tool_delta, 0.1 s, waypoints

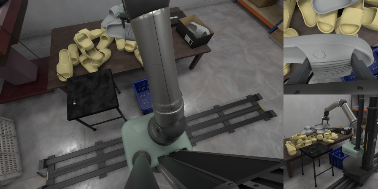R -70 452 688, -7 95 30, 100 8 -2, 74. Base. Camera 1126, 0 91 42, 100 0 0

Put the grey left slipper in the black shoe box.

R533543502488510531490 B500500500
